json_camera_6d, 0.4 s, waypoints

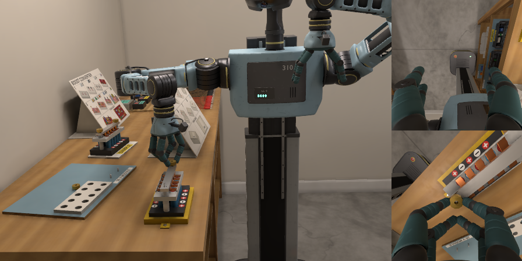R -83 86 1229, 5 96 28, -70 23 -67, 17, tips 18 -17 130, 19 16 130, -19 6 127, -19 -5 127. L 355 -154 1202, 6 96 28, -99 3 10, 112, tips 19 66 131, 19 -66 131, -19 -66 131, -19 66 131. Base. Camera 1390, -5 -96 -28
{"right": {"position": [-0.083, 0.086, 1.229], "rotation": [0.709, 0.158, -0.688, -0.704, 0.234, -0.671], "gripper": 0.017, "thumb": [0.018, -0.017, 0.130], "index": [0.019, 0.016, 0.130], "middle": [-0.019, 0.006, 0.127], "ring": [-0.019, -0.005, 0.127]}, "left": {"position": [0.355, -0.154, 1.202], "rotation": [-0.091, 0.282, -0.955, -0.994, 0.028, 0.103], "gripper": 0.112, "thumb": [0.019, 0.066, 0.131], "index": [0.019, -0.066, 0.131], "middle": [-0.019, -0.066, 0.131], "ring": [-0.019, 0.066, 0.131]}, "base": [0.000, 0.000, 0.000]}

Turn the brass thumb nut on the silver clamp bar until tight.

{"right": {"position": [-0.063, 0.083, 1.233], "rotation": [-0.363, 0.277, -0.890, -0.930, -0.052, 0.363], "gripper": 0.003, "thumb": [0.018, -0.008, 0.127], "index": [0.019, 0.000, 0.124], "middle": [-0.019, 0.001, 0.125], "ring": [-0.019, 0.000, 0.125]}, "left": {"position": [0.356, -0.154, 1.201], "rotation": [-0.091, 0.281, -0.955, -0.994, 0.027, 0.102], "gripper": 0.112, "thumb": [0.019, 0.066, 0.131], "index": [0.019, -0.066, 0.131], "middle": [-0.019, -0.066, 0.131], "ring": [-0.019, 0.066, 0.131]}, "base": [0.000, 0.000, 0.000]}
